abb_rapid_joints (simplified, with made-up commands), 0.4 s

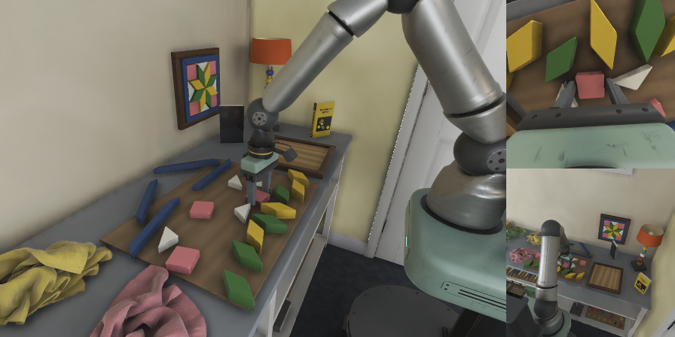R joints -15 33 -1 110 1 37 21, 510 122 28, 0 0 -100, 13 99 0, 59. Torso joints 323. Base. Camera 246 720 446, 38 -80 -46, -90 -44 3
MoveAbsJ [-15.5,33.2,-1.2,109.9,1.2,37.1,21.2], v10, fine, tool0;
g_MoveTo 58.9;
Set_torso [323.0];
Set_base [0.0,0.0,0.0];

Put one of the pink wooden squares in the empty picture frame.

MoveAbsJ [-15.7,33.0,-1.4,110.3,1.0,36.4,21.4], v10, fine, tool0;
g_MoveTo 44.2;
Set_base [-0.2,0.0,0.0];
